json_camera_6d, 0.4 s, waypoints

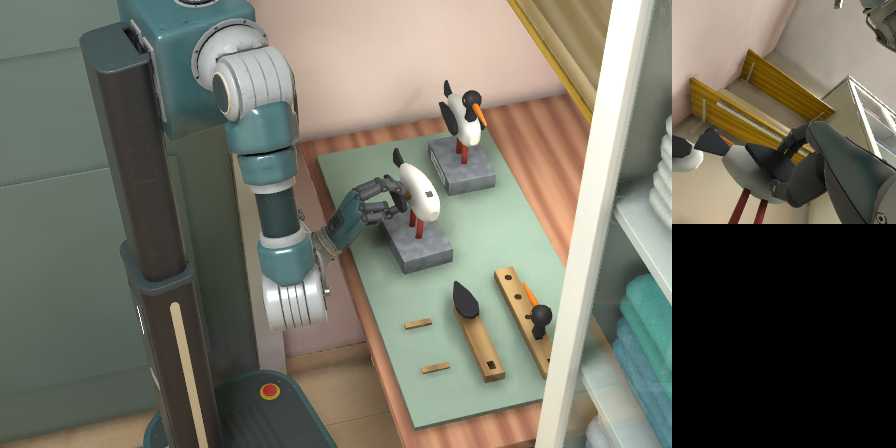R 111 -47 1957, 95 -22 21, 1 -68 -73, 35, tips 14 20 124, 24 71 125, 6 71 126, -10 42 56, -22 42 51. Base. Camera 2290, -3 -71 -70
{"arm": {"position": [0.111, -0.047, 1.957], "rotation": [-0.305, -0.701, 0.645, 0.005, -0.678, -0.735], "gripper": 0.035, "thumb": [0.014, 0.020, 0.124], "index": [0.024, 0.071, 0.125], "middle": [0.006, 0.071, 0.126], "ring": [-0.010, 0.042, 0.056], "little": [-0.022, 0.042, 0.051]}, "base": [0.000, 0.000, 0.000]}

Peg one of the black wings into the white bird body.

{"arm": {"position": [0.112, -0.048, 1.957], "rotation": [-0.305, -0.701, 0.645, 0.005, -0.679, -0.735], "gripper": 0.041, "thumb": [0.014, 0.017, 0.124], "index": [0.024, 0.074, 0.125], "middle": [0.006, 0.074, 0.126], "ring": [-0.010, 0.043, 0.056], "little": [-0.022, 0.042, 0.051]}, "base": [0.000, 0.000, 0.000]}
